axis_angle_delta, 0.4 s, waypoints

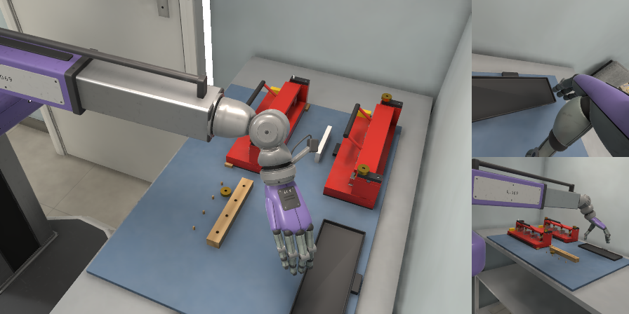R 846 65 112, -1 1 -100, 73 -68 -1, 93, tips 15 -14 120, 21 108 117, 4 109 121, -12 110 117, -28 106 96. Base. Camera 975 -431 820, -33 64 -69, 89 46 0

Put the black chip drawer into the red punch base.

position: 5.5 -1.3 -3.2; rotation: 0.00 -0.02 1.00 31.3; thumb: 0.0 0.0 0.0; index: 0.1 0.0 0.0; middle: 0.0 0.0 0.0; ring: 0.0 0.0 0.1; little: 0.0 0.0 0.0
base: 0.0 0.0 0.0
